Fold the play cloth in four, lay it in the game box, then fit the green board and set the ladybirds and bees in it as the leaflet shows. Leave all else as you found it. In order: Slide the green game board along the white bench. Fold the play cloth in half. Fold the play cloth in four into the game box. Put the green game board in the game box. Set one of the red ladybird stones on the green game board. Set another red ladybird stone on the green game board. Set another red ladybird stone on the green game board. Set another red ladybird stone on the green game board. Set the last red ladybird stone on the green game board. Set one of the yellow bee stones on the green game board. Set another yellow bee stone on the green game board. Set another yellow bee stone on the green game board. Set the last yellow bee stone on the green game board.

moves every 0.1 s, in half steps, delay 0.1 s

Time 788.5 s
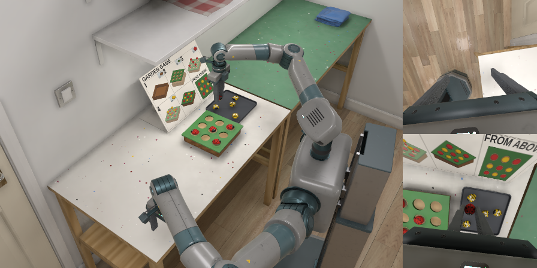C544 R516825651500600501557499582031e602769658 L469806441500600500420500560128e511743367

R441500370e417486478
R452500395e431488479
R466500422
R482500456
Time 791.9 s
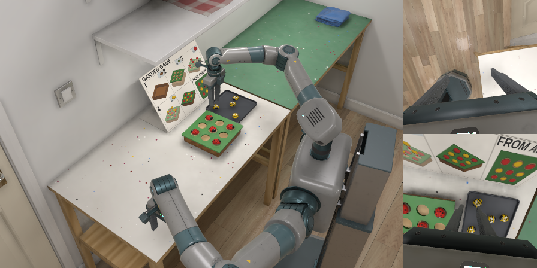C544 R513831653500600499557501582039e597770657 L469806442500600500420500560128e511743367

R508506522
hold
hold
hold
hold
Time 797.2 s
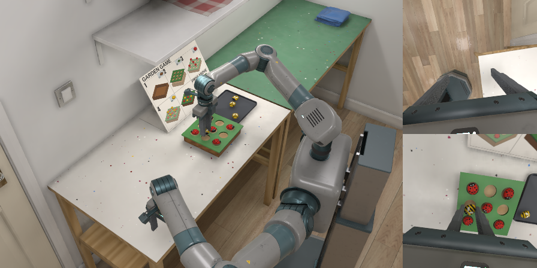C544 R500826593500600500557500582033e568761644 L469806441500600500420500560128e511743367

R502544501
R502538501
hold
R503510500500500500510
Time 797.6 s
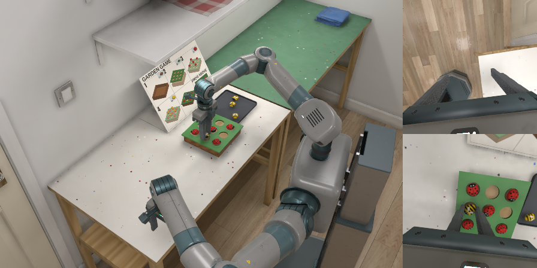C544 R500833593500600500557500582033e568765645 L469806441500600500420500560128e511743367

R502502501500500500509
R502496501
R502472501
R508450506
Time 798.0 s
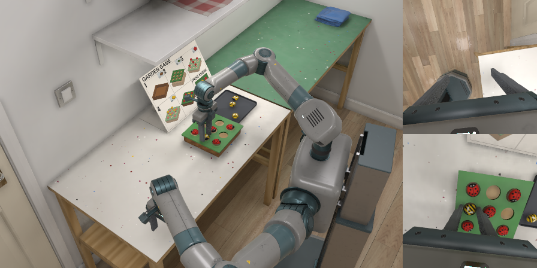C544 R500834593500600500557500582042e568765645 L469806441500600500420500560128e511743367

R533448538e543478517
R567464576e585494539
R592484608e621510554
R605498621e633524553
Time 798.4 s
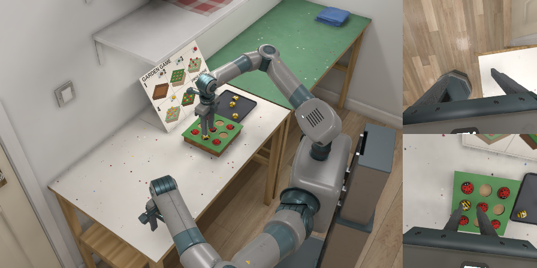C544 R507826601500600500557500582042e580763651 L468806441500600500420500560128e511743367

R607504625e642528548
R607508625
R606516622
R601524616
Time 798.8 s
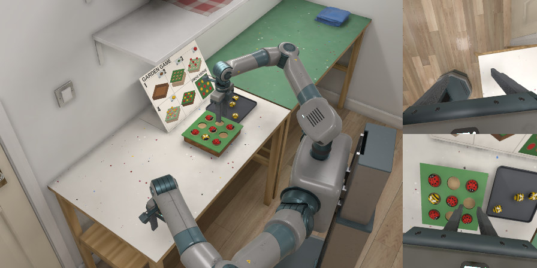C544 R524827623499600500557501582042e605768658 L469806441500600500420500560128e511743367

R582528595
R560524568
R535516537
R516506516
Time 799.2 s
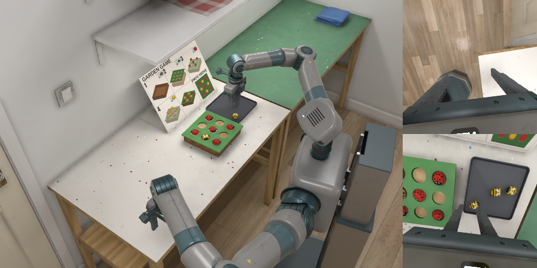C544 R537831638500600499557501582042e618774660 L469806441500600500420500560128e511743367

hold
hold
hold
hold
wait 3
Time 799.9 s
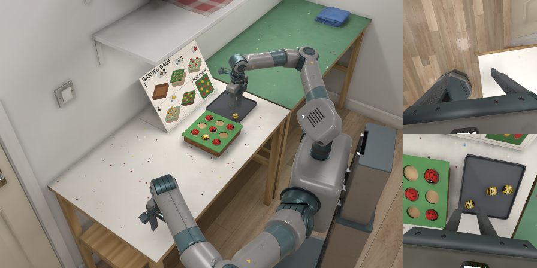C544 R539832640500600500557500582042e620774660 L469806441500600500420500560128e510743367

R500498497
hold
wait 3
R500514500
R500530500
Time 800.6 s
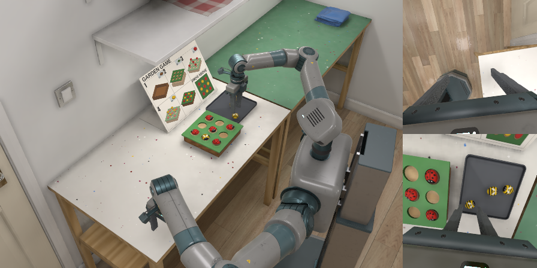C544 R538832639500600500557500582042e620775660 L469806441500600500420500560128e511743367

R502546501e497508500
R502552501
R502546501
R503536500
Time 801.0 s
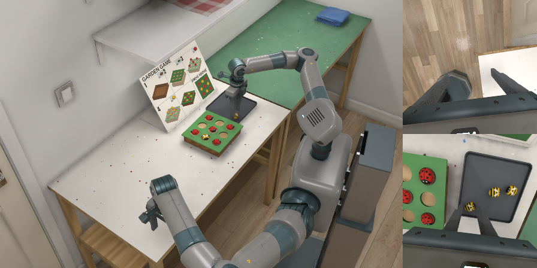C544 R538839640500600500557500582042e620776660 L469806441500600500420500560128e511743367

hold
R501508498500500500483
hold
hold
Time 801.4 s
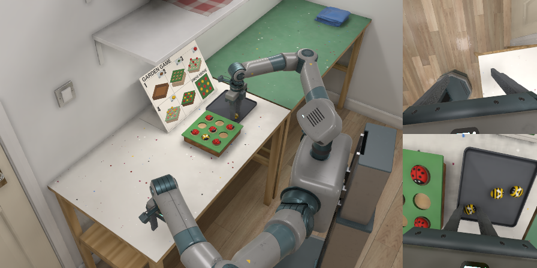C544 R538844640500600500557500582035e620777660 L469806441500600500420500560128e511743367

hold
R500496500
R501476498
R501450498
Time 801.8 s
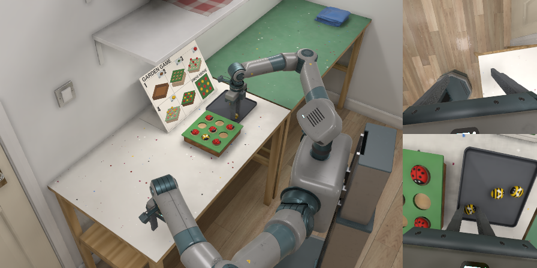C544 R538843640501600500557500582034e620777660 L469806441500600500420500560128e511743367

R497414487
R490394471
R474412434e448452493
R459446396
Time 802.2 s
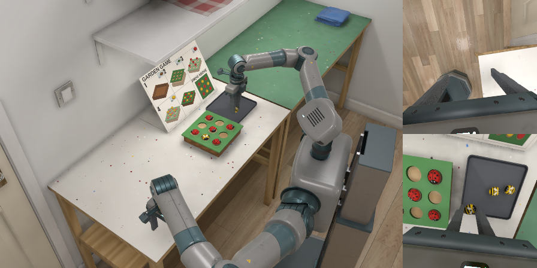C544 R536828635500600500558500582034e617772660 L469806441500600500420500560128e511743367

R449478371
R446494361
R448500363e387470476
R451502371e391470472
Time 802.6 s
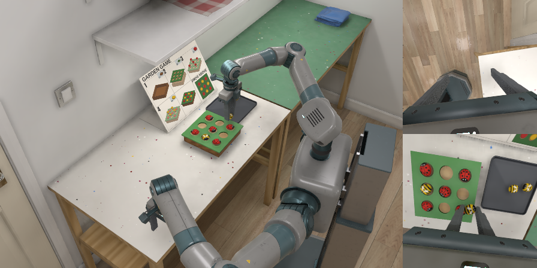C544 R527825613501600501557499582034e599765657 L469806441500600500420500560128e510743367

R461500394
R472500422
R485500456
R494500479
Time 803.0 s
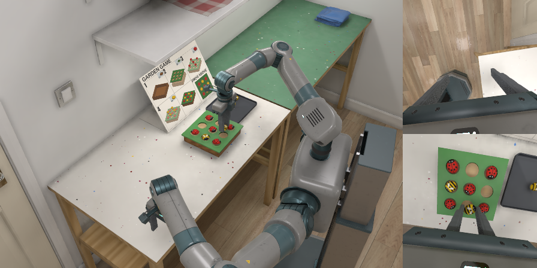C544 R521826597501600500557499582034e586762652 L469806441500600500420500560128e510742367

hold
hold
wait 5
R503498503
hold
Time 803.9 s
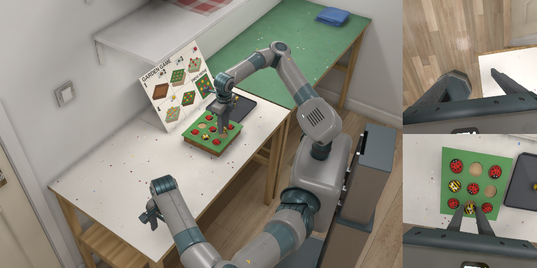C544 R521826597500600500557500582034e585762652 L469806441500600500420500560128e511742367

hold
hold
hold
R503518500
R503536500
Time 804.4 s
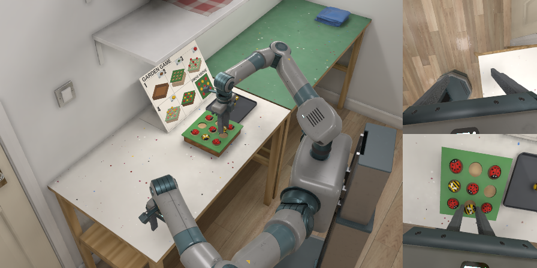C544 R521826597500600500557500582034e585762652 L469806441500600500420500560128e511742367

R503546500
R502538501
R502524501
R503510500500500500510
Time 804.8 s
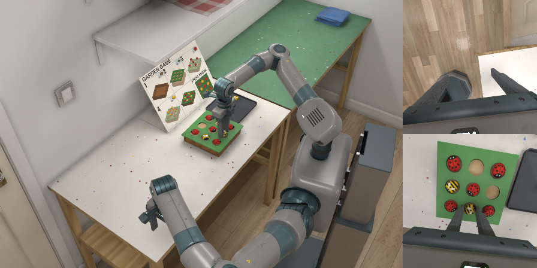C544 R521833597501600500557500582034e585766653 L469806441500600500420500560128e511742367

R503502500500500500509
R503496500
R502476501
R502456507e507478498
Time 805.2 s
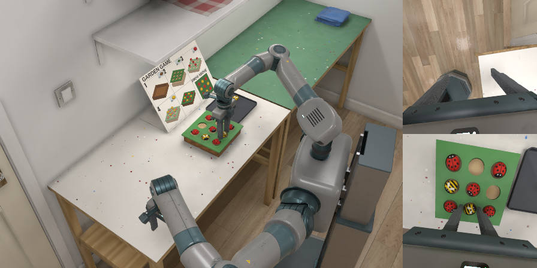C544 R521833597501600500557500582043e585766653 L469806441500600500420500560128e511742367

R511450540502508501500e538478508
R522460580502516501500e566494518
R532480618500522500500e590512526
R535494639500526500500
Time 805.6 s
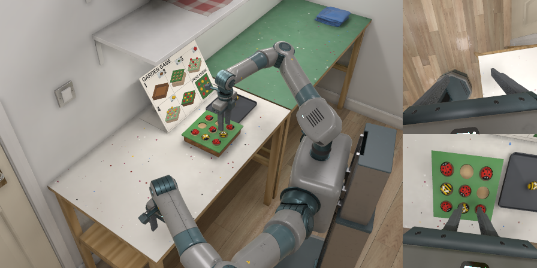C544 R524826608500600500563500578043e594764655 L469806441500600500420500560128e511743367

R537502646500526500500
R538504649500528500500
R538506649500528500500
R538508649503528500500e566522508
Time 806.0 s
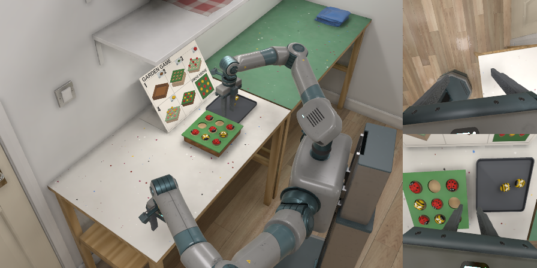C544 R529827633500600499575501566043e610770659 L469806441500600500420500560128e511743367

R536516644503522500500e556518505
R534522635503514500500e544516503
R530526608503508500500
R520522579
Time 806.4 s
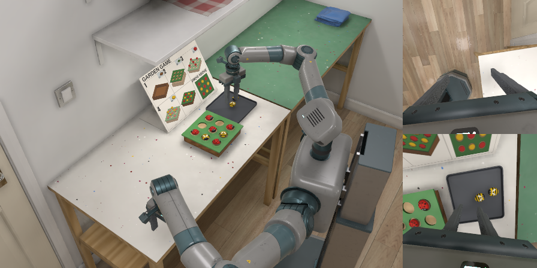C544 R535830657500600499581501558043e619773660 L469806441500600500420500560128e511743367

R511514543
R505504519
hold
hold
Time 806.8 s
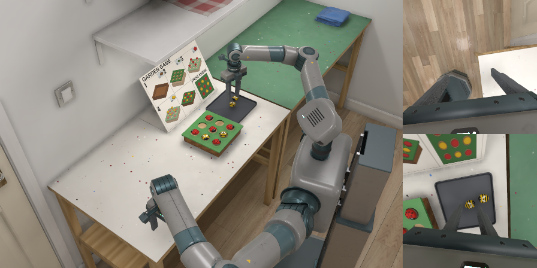C544 R536832663500600500582500558043e621774660 L469806441500600500420500560128e511743367

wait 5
R500498497
hold
R500498497
hold
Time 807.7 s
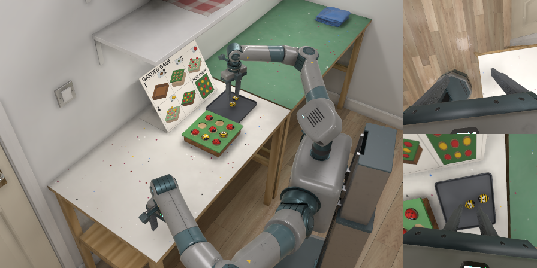C544 R536832662500600500582500557043e621774660 L469806441500600500420500560128e511743367

hold
R501514498
R500530500
R500546500
R502552501
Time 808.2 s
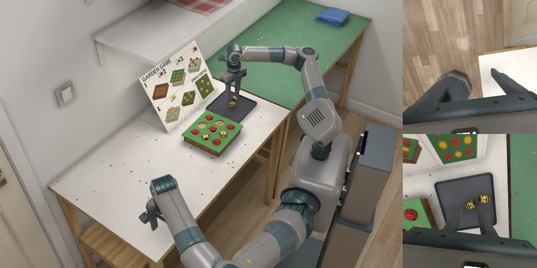C544 R536834662500600500582500558043e620775660 L469806441500600500420500560128e511743367

R503546500
R504536498
R501520498
R501508498500500500481
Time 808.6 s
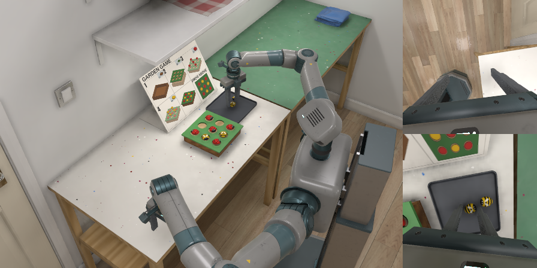C544 R536842662500600500582500557043e621777660 L469806442500600500420500560128e511743367

hold
hold
hold
R501494498
R501474498
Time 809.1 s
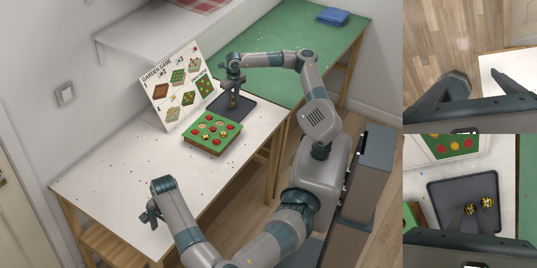C544 R536844662501600500582500557034e621778660 L469806441500600500420500560128e511743367

R500446497
R490412487
R477394471e467460496
R450412438e443456494
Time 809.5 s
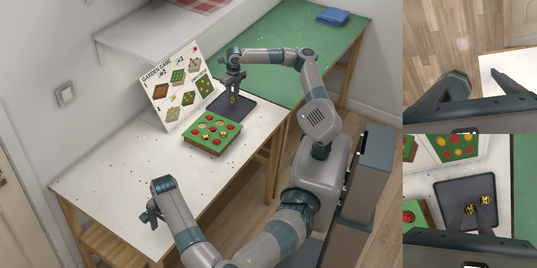C544 R535834661500600500582500557034e620776660 L469806442500600500420500560128e511743367

R426448407e417458491
R409482388e397468487
R402496380e392474483
R402500380e384478476
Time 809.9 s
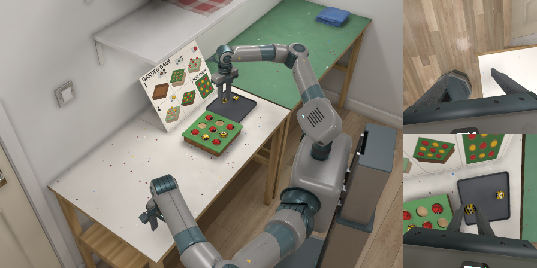C544 R522825646501600501582499557034e608769659 L469806441500600500420500560128e511743367

R404500378e384480471
R404500381e382480464
R409498388e386484459
R426498407e410488464
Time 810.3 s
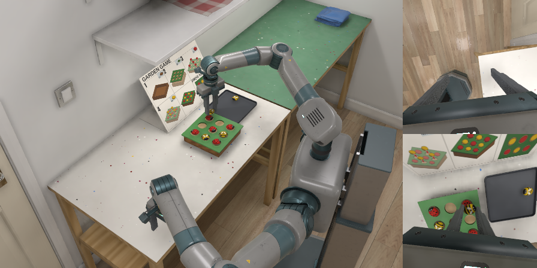C544 R504826623501600500582499557034e583764652 L469806441500600500420500560128e511742367

R448500431e433492471
R472500461
hold
R498498496
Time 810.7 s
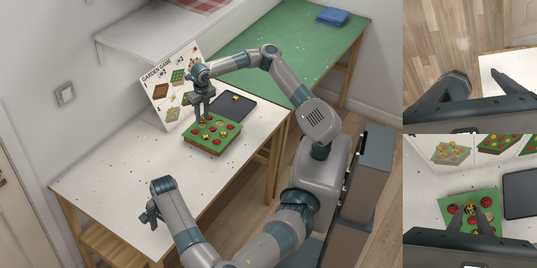C544 R497826614501600500582499557034e574763648 L469806441500600500420500560128e511743367

hold
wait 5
R503498503
hold
hold
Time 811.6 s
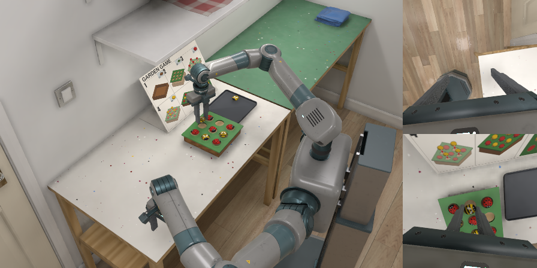C544 R497826614500600500582500558034e574763648 L469806441500600500420500560128e511743367

hold
hold
R506518499
R506536499
R506546499
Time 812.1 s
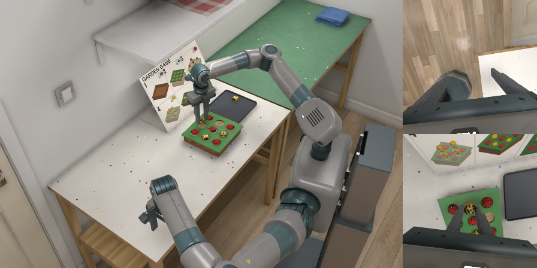C544 R497828614500600500582500557034e575764648 L469806441500600500420500560128e511743367

R503538500
R503524500
R501510498499500502510
R503502500500500500508
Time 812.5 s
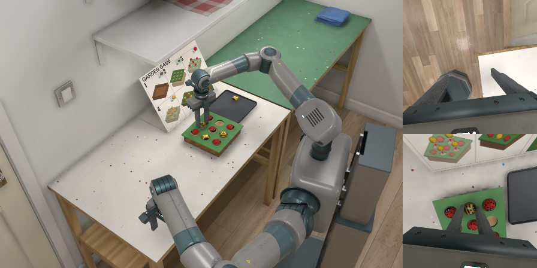C544 R497834614500600500582500557044e575767649 L469806441500600500420500560128e511743367

R503496500
R503472500
R508450506500502500500
R531446541499514502500
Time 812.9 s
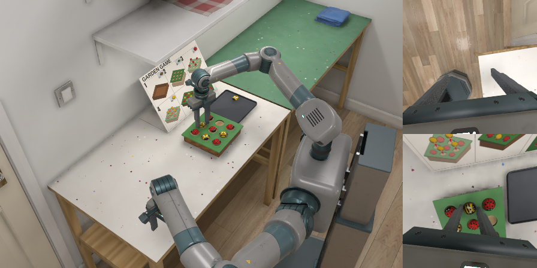C544 R497830614501600500582499557042e575765649 L469806441500600500420500560128e511743367

R560462581500528503500e573490527
R584484614500540500500e606504539
R596496629500544500500e614514538
R599504634500546500500e615522534
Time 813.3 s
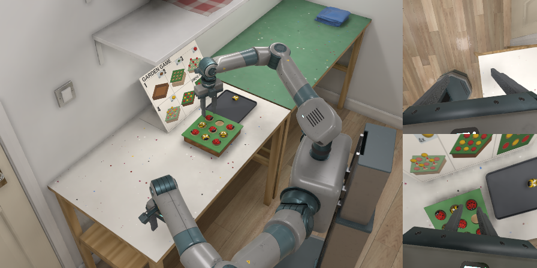C544 R509826631500600500592500540042e591765655 L469806441500600500420500560128e511743367

R599504634500546500500e610524527
R600504633501546498500e606524520
R600506633501544498500e599528515
R597514630501538498500e590528510
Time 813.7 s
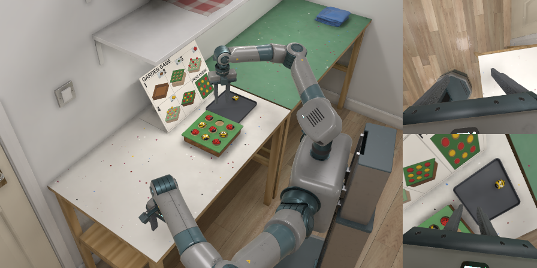C544 R525827654500600500599500514042e610769659 L469806441500600500420500560128e511743367

R592522624501530498500e581526505
R576526600
R556522573
R531514541
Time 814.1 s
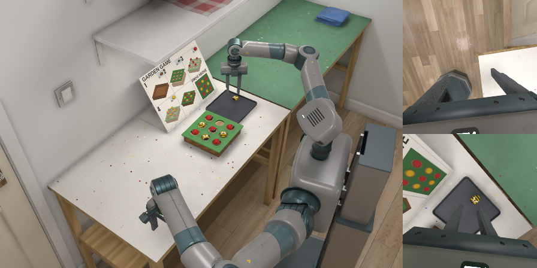C544 R539831673500600499600500500042e622774660 L469806442500600500420500560128e511743367

R514506517
R505500504
hold
hold
hold
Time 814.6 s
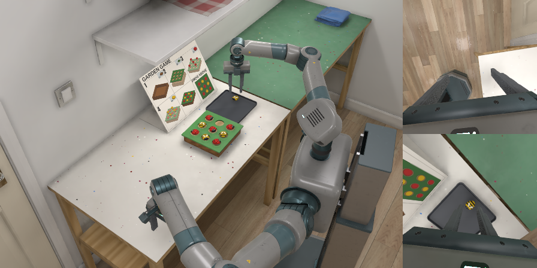C544 R541832675500600500600500501042e624774660 L469806442500600500420500560128e511743367

hold
hold
hold
R500498497
R498498496
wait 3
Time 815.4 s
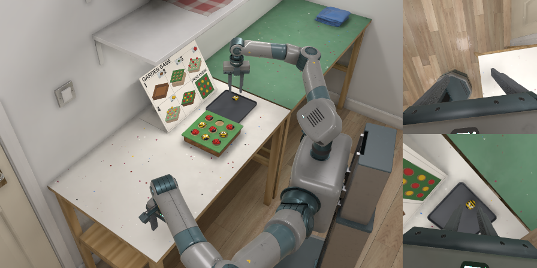C544 R540832675500600500600500501042e623774660 L469806441500600500420500560128e511743367

hold
R504512498
R504530498
R504546498
R504552498
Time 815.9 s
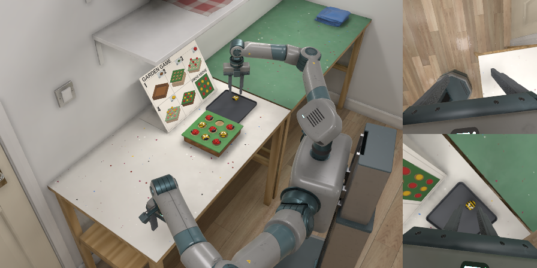C544 R540836675501600500600499501042e624776660 L469806441500600500420500560128e511743367

R503544497
R503534497
R501518498
R503508500499500502483
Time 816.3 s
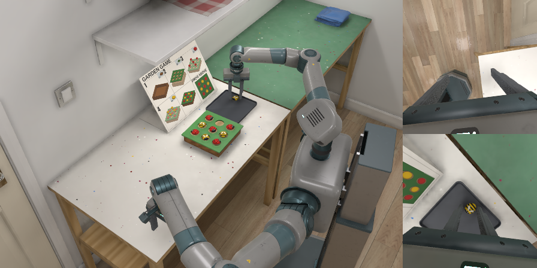C544 R541843675501600500600499501042e624778660 L469806441500600500420500560128e511743367

R503500500500502500500
hold
hold
R501494498502500501500
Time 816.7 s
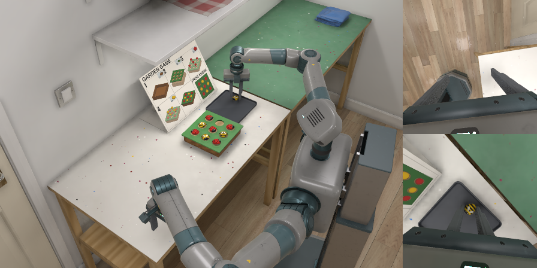C544 R541844675501600500600499500033e624778660 L469806442500600500420500560128e511743367

R501474498
R500448497500498500490
R494414485
R485396464500500500500e478464498
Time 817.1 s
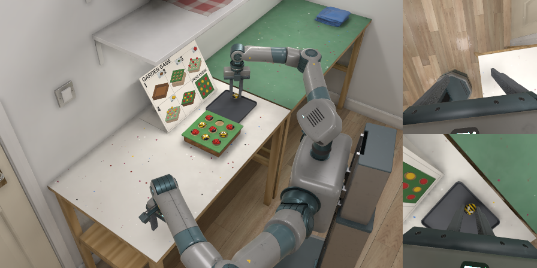C544 R541837674500600500600500501033e624776660 L469806442500600500420500560128e511743367

R471412426e469464497
R456448390e459466497
R447480367
R443494359
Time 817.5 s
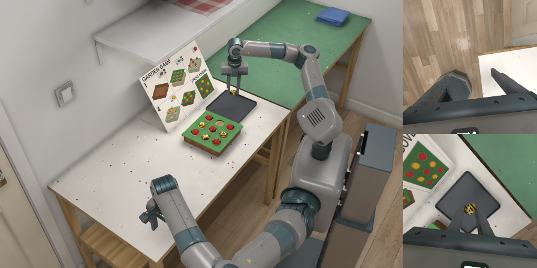C544 R534825658500600501600500500033e618770660 L469806441500600500420500560128e511743367

R443500356
R443502356e420478490
R444502357e415474486
R446500364e413472482
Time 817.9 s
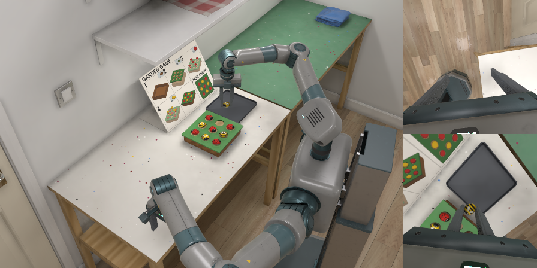C544 R524826634500600501600500500033e605766658 L469806441500600500420500560128e511743367

R457500389
R469500419
R483500455
hold
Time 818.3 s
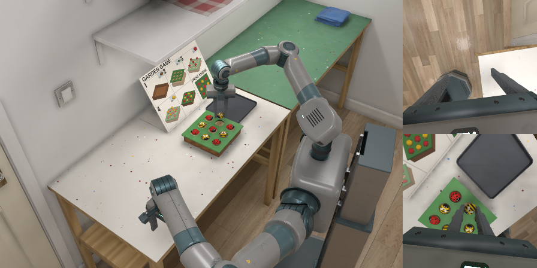C544 R518826619500600501600500500033e595764656 L469806441500600500420500560128e511743367

R499498494
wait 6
R502498501
hold
hold
R503518497
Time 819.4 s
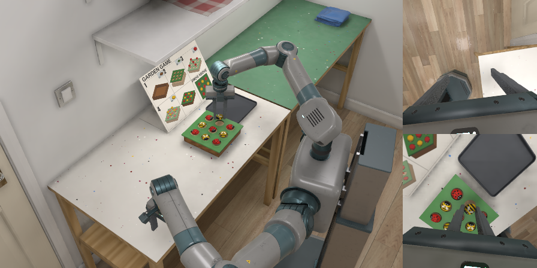C544 R518826618500600500600500500033e594763655 L469806441500600500420500560128e511743367

R501536496
R501544496
R503540497
hold
